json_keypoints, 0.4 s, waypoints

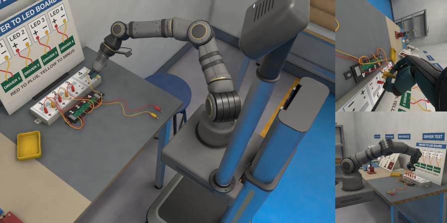R 590 85 132, 45 15 -88, -26 97 4, 2, tips 15 28 90, 15 48 92, 6 38 54. Base. Camera -154 730 1117, 32 -54 -78, -81 -58 7
{"arm": {"points": [535.9, 66.9, 237.5, 593.1, 74.5, 131.6, 587.4, 95.9, 132.4], "thumb": [15.3, 27.9, 90.0], "index": [15.5, 47.7, 91.7], "middle": [5.6, 37.7, 54.2]}, "base": [0.0, 0.0, 0.000]}

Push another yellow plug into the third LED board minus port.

{"arm": {"points": [576.2, 75.6, 179.9, 664.4, 98.7, 101.2, 658.0, 117.6, 102.0], "thumb": [16.0, 33.9, 88.0], "index": [16.3, 42.2, 88.7], "middle": [5.7, 37.7, 53.7]}, "base": [-0.1, 0.0, 0.000]}
